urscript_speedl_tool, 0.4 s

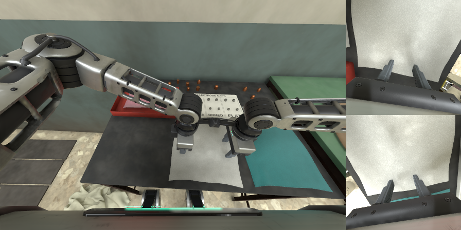R 208 424 173, 0 100 0, 9 0 100, 52. L 39 424 188, 0 100 0, -9 0 -100, 50. Base. Head 0 52. Camera 451, 0 79 61, 100 0 0

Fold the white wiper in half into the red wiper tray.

speedl(in_tool([0.000, 0.000, 0.030, 0.00, 0.00, 0.00]), a=5) # right
rq_move(135) # right
speedl(in_tool([0.000, -0.002, 0.028, 0.00, 0.00, 0.00]), a=5) # left
rq_move(138) # left
set_base([0.000, 0.000, 0.000])
set_head([0.00, 0.00])
